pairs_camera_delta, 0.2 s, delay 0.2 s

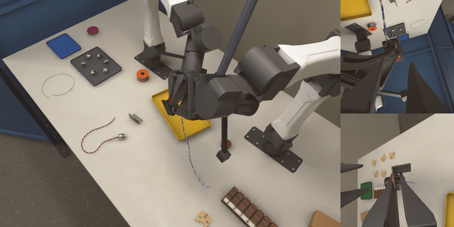R 5 -32 675, -20 98 1, -60 -13 79, 9. L 39 -3 625, -57 -12 81, -82 9 -56, 38. Camera 787, 0 -57 -82

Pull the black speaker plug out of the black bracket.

R: position x=+0 y=+0 z=+0 rotation rx=+0.0 ry=+0.0 rz=-0.1 grip=-9 | L: position x=-2 y=-2 z=-1 rotation rx=-0.6 ry=-0.1 rz=+1.3
